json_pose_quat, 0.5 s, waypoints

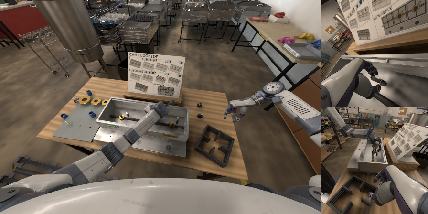R 442 -389 1012, -44 23 -87, 46 89 0, 17, tips 15 24 124, 15 70 125, 6 43 74, -10 40 66, -21 39 59. L 569 56 874, 4 4 -100, -82 -57 -6, 27, tips 15 -26 124, 24 -67 125, 7 -68 125, -10 -41 60, -22 -41 53. Base. Head 0 52. Camera 125 0 1524, 62 0 -79, 0 -100 0
{"right": {"position": [0.442, -0.389, 1.012], "rotation": [0.250, -0.230, -0.939, -0.061], "gripper": 0.017, "thumb": [0.015, 0.024, 0.124], "index": [0.015, 0.070, 0.125], "middle": [0.006, 0.043, 0.074], "ring": [-0.010, 0.040, 0.066], "little": [-0.021, 0.039, 0.059]}, "left": {"position": [0.569, 0.056, 0.874], "rotation": [0.028, -0.885, 0.465, -0.006], "gripper": 0.027, "thumb": [0.015, -0.026, 0.124], "index": [0.024, -0.067, 0.125], "middle": [0.007, -0.068, 0.125], "ring": [-0.010, -0.041, 0.060], "little": [-0.022, -0.041, 0.053]}, "base": [0.000, 0.000, 0.000], "head": [-0.001, 0.907]}

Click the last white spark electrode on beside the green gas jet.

{"right": {"position": [0.441, -0.389, 1.012], "index": [0.015, 0.068, 0.125], "middle": [0.006, 0.044, 0.074], "ring": [-0.010, 0.041, 0.066]}, "left": {"position": [0.569, 0.060, 0.896], "index": [0.024, -0.068, 0.125], "middle": [0.006, -0.068, 0.125], "ring": [-0.010, -0.041, 0.065], "little": [-0.021, -0.040, 0.058]}}
